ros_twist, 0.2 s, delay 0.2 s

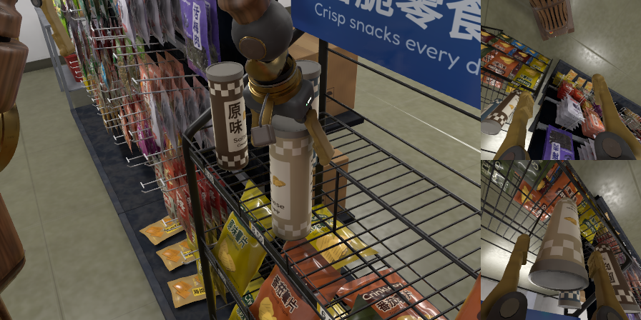R 385 -465 167, 33 -9 -94, 25 97 0, 100. L 430 -10 284, 0 0 -100, 0 100 0, 100. Camera -195 -597 533, 78 29 -55, 31 -95 -7

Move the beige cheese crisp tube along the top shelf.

right_twist: {linear: {x: 0.000, y: 0.000, z: 0.000}, angular: {x: 0.00, y: 0.00, z: 0.00}}
right_gripper: {position: 0.065}
left_twist: {linear: {x: 0.000, y: 0.000, z: 0.000}, angular: {x: 0.00, y: 0.00, z: 0.00}}
left_gripper: {position: 0.100}
